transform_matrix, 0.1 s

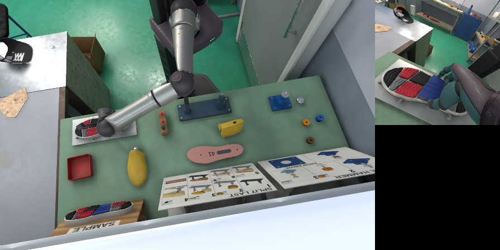R 157 -562 915, -13 -28 -95, -91 40 1, 44, tips 15 7 125, 15 88 126, 7 45 63, -10 43 56, -22 42 51. Base. Camera 779 -410 1999, -32 15 -93, 56 83 -6
matrix: -0.382 -0.914 -0.134 0.157 -0.869 0.405 -0.283 -0.562 0.313 0.008 -0.950 0.915; gripper: 0.044; thumb: 0.015 0.007 0.125; index: 0.015 0.088 0.126; middle: 0.007 0.045 0.063; ring: -0.010 0.043 0.056; little: -0.022 0.042 0.051
base: 0.000 0.000 0.000

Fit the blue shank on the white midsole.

matrix: -0.384 -0.915 -0.125 0.157 -0.870 0.404 -0.282 -0.562 0.309 0.000 -0.951 0.912; gripper: 0.029; thumb: 0.016 0.019 0.124; index: 0.016 0.076 0.125; middle: 0.007 0.044 0.064
